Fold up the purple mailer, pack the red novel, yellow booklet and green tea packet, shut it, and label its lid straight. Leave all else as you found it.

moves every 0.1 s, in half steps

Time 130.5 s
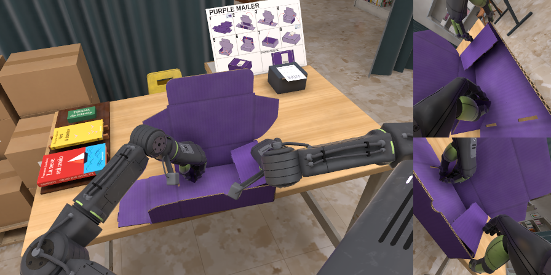C540 R534649387536588530467482593070t515504624i516589625m503589626r487591622l473592608e601603355 L477665399487597519411497455000t516460625i524444626m504451624r488451620l475451608e424632320

R496508502
hold
Lt502469485m501506497
R499508494490494503500i504502501m500501500l500499501
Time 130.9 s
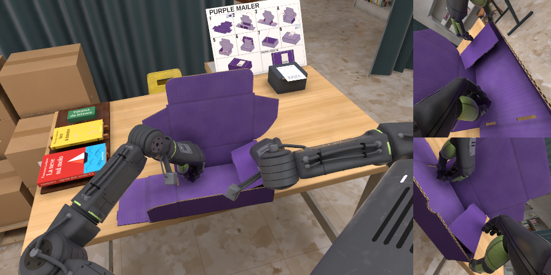C540 R533649387536589529466483593070t515504624i516589625m504590626r488591622l473592608e600603355 L477665399487597519411497455000t516460625i524444626m505451624r488451620l474451608e423632320

R505508487484496516500t500499500i505503501
R506508485484498524500i506502501l500499500
R505512487494504521500l500501500 Li495518492l501500500
R499516492506506515500i507497501 L506504499
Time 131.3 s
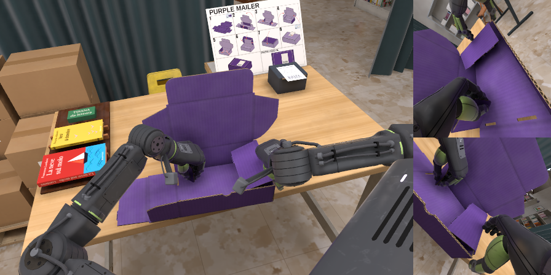C540 R534649385524594525472482594075t515503624i517595625m504591626r488591622l473592608e606606356 L477665399488597519411497455000t515459624i521443626m505450624r488451620l475451608e424632320

R498518498514502515500i508494501 L504508500
R500520500518498518500i508493501 L504510498i500519492m500508496l497499500
R500520500516494518500 L504514498
R498520500512492515500i507494501 L502518498
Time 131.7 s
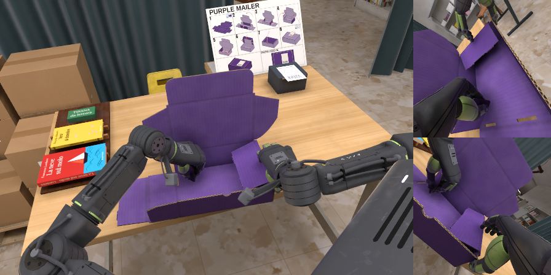C540 R533652386512591539475465590074t514502624i524591625m504591626r488591622l472593608e609609356 L477665399488597520410498456000t514458624i516444625m505450624r488451620l476451608e424632320

L502520498
Rt501501501i502495500 L500522498t503471486i504519492l495499501
Rt501502501i499496500 L500520500494500499500
Ri498496500m501500500
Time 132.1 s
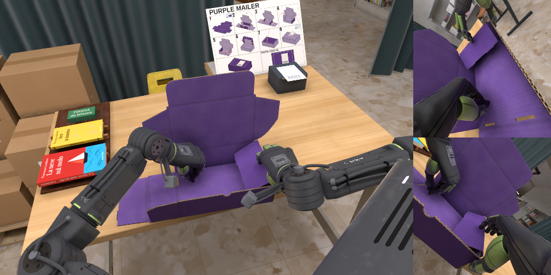C540 R533652386509591540475463589073t514502625i526590625m503591625r488591622l472593608e611611356 L477666398488597521410498456000t514459624i516445625m505450624r488451620l475450609e423633319

Rt502502500i497497500 Lt502471486m500508495l494500500
Rt502502500i497497500
Rt502503500i496497500
Rm502499499 Li503520491m501508496l492499501
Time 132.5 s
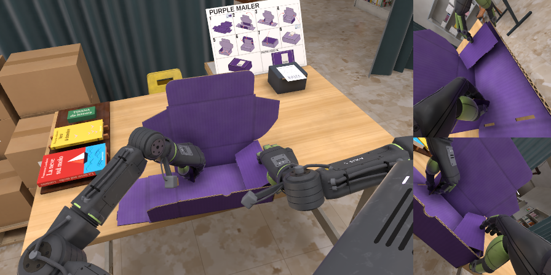C540 R533652386509591540475463589073t514503624i525590625m503591625r488591622l472593608e611611356 L477666398488597521410498457000t513459624i516444625m504450623r488451620l475450608e423633319

Ri496496500
Rt503503500 Lt505469485i501517493m501505498l497500500
Rm503498500 L504520502
Ri496496500
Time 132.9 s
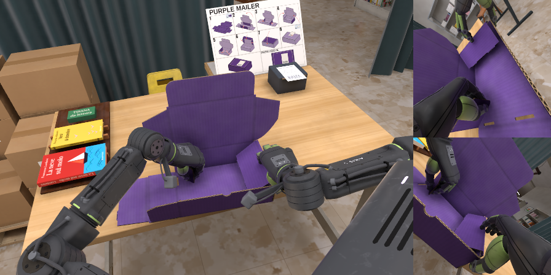C540 R533652386509591540475463589073t514503624i524590625m503591625r488591622l472593608e611611356 L477666398488597521410498456000t515458624i518444626m504449624r488451620l476451608e423633319

Rm504498500
Ri495496500m504498500
Rt504497501i495502501m504504500r500505500l500504498
R504506500t504496501i494503501m505505500
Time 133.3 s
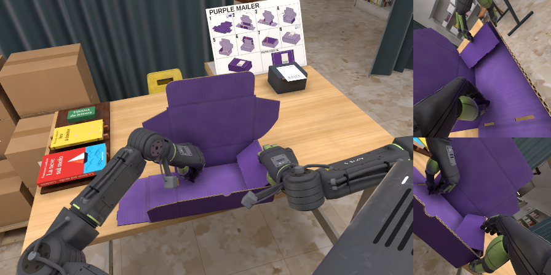C540 R533652386509591540475463589076t515501625i521593626m503592625r487594622l473595607e611611356 L477666398488597521410499456000t514458624i517444626m504449624r488451620l476451608e423633319

R504506498t504495501m505505500
R504508498t501497500i496500500m505505500l500501500
R504508498t498499500l500499501
Rt497500499l500500501
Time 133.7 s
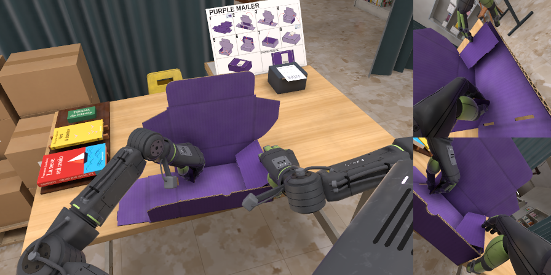C540 R534653385509591541475463589085t517498625i520598625m504596625r487596622l472596607e611611356 L477666398488597521410499456000t514458624i517444626m504449624r488451620l476451608e423633319

hold
Ri497495501m504502500
hold
R500506502498502500500i497494500
R498506502498508500500m504502499 Lm500507496
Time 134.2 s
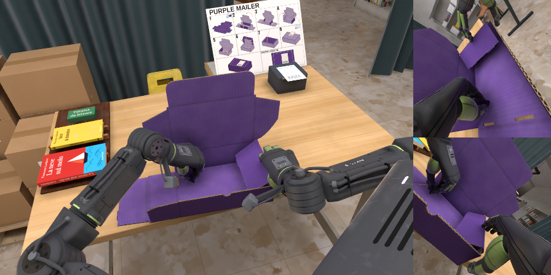C540 R534653385509591541476462589084t515498624i520598625m504596626r487596622l473595607e611611356 L477666398488597521410499456000t514458624i517444626m504449624r488451620l476451608e423633319

R494506503498514498500i497493500
R492506503496518498500
R494504501496516498500i497493501
R498506502498510498500i498492501
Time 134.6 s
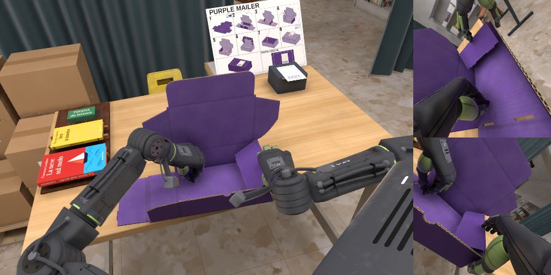C540 R532653385514591539486463592084t515498624i521598625m504596625r487596622l473595607e604611357 L477666398488597521410499456000t514458624i517444626m503449624r488451620l476451608e423633319

hold
Ri498492501m503500500
Ri499492502m503499501
Rt500503500i499490501m502498501l500499501
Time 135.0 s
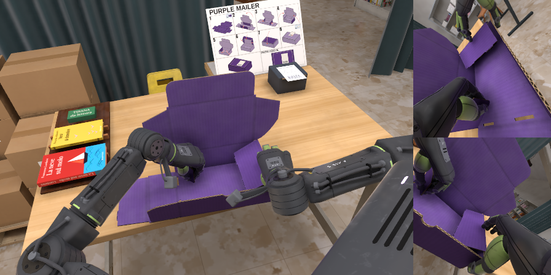C540 R532652385515590540488462592085t515498624i520596625m505598625r487596622l473595607e603611357 L477666398488597521410499456000t514458624i517444626m503449624r488451620l476451608e423633319

Rt500506501i501492501m499494501r500496500l500497501e502496500
R503506506t500503500i501495500
R501506510t500501500i501494500r500496500
R501506512m500495500
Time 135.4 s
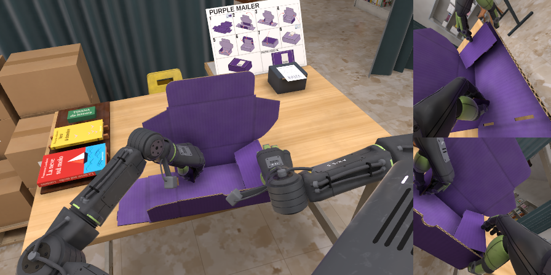C540 R532652386515590540488462592081t515498624i521593625m504595625r488592622l473592608e603610357 L477666398488597521410499456000t514458624i517444626m503449624r488451620l476451608e423633319

Rm500495500
Rt500511501i500495501m500499500r500496500l500497501
Rt501523501i500490501m501496500
Rt501530499i500486500m501494500
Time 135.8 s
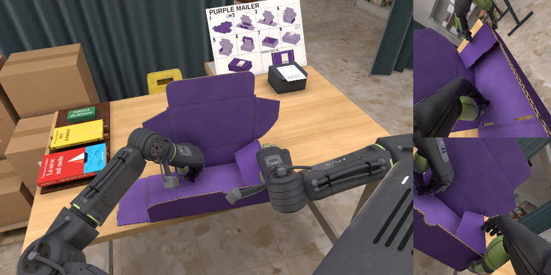C540 R532652386515590540488462592074t515503625i521591625m503593625r488588622l473590609e603610357 L477666398488597520410499456000t514458624i517444626m503449624r488451620l476451608e423633319

Rt501521499i500488500m501495500 Li503518492m502507497l496499501
R502506504t501514499i499490500m501494500r500497500l500498500
Rt502506500i499495500m501495500l500497500
Rt502503500i499496500m501496500
